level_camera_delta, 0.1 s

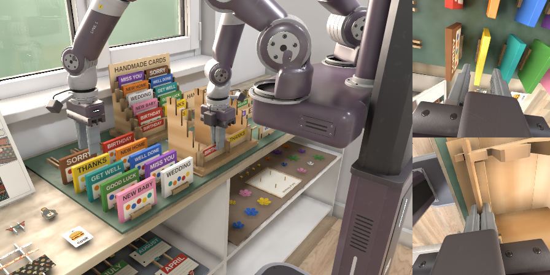R 39 464 968, 2 100 3, -76 0 65, 6. L -299 404 827, -2 100 -2, 77 0 -64, 36. Base. Camera 1289, 0 42 91, 100 -1 0

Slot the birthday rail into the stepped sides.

R500501500500500500515 L500500500 B500500500
